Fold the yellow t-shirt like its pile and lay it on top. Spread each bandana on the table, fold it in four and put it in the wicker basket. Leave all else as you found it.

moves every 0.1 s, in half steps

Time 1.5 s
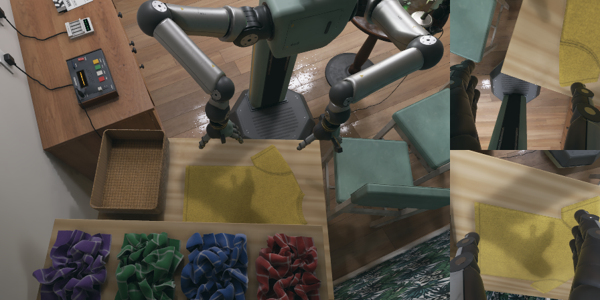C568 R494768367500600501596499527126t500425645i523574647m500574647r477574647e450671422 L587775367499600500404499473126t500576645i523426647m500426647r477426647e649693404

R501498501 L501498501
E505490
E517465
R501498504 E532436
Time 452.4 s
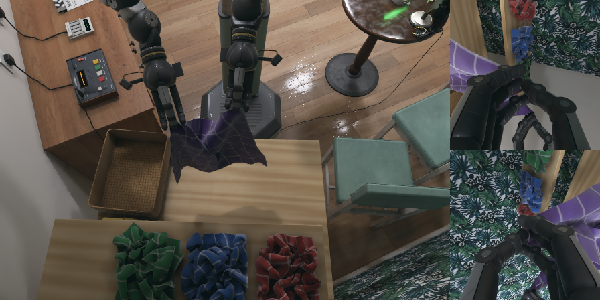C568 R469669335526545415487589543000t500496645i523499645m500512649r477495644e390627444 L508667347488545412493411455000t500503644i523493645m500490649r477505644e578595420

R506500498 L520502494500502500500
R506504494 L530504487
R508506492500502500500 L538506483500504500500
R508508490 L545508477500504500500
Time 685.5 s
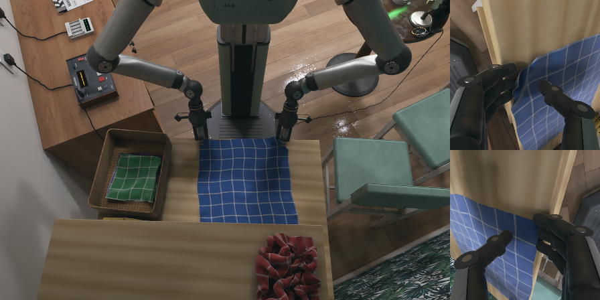C568 R472810389507585448488553584035t500472645i523522646m500526646r477524646e400706416 L560809384489585448483447417035t500528645i523478647m500475647r477474647e634706409

R500488516e494502514 L500490514i500493500m500497500e508504516
R500486514r500502500 L500486512m500499500
R500484510502502500500 L500484510502498500500
R500480506508506500500 L498480508508494500500i500499500
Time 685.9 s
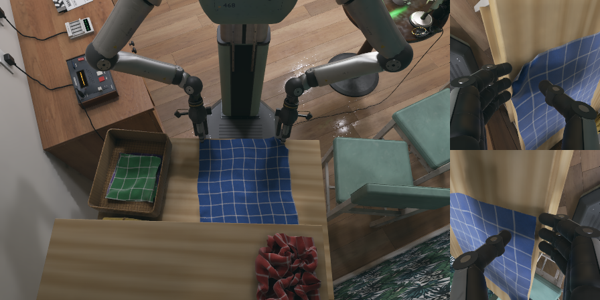C568 R472807392507586449489551585038t500471645i523527646m500527646r477527646e398706418 L560806387490586450484449416038t500529645i523474646m500473647r477473647e636705411

R500474504512508502500 L500474506512492498500
R502470506514506502500 L500470504514492498500
R504468504514506502500 L498470502514494498500e518480504
R504470496512506502500 L498472496514492498500e514486508
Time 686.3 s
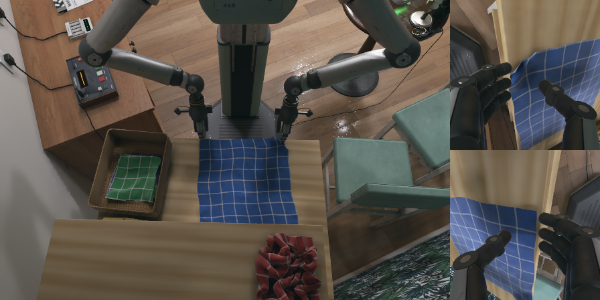C568 R472801392503591458493542590038t500471645i523527646m500527646r477527646e394702419 L559800387494591458488458410038t500529645i523473647m500473647r477473647e640702412

R504474488514506500500 L496474486514492500500
R502478480514504500500 L500476480514492500500
R500480472512502502500 L502478472512494498500
R502482466512502502500 L500480466512494498500
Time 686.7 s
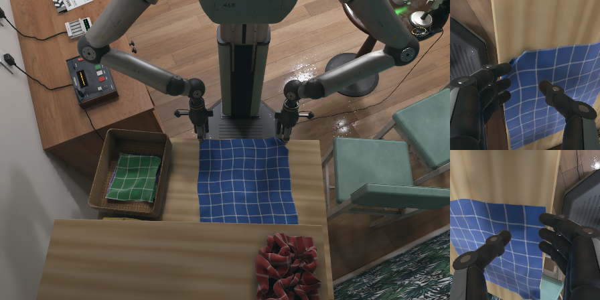C568 R473796387502594466496534594038t500471645i523527646m500527646r477527646e393701422 L559795381496594466493466406038t500529645i523473647m500473647r477473647e640703415

R502484460514504502500 L499482458514492498500
R501484450516504502500 L499484448516490498500
R503484440518504502500 L499486440518490498500
R503492440518504502500 L499492444518494498500
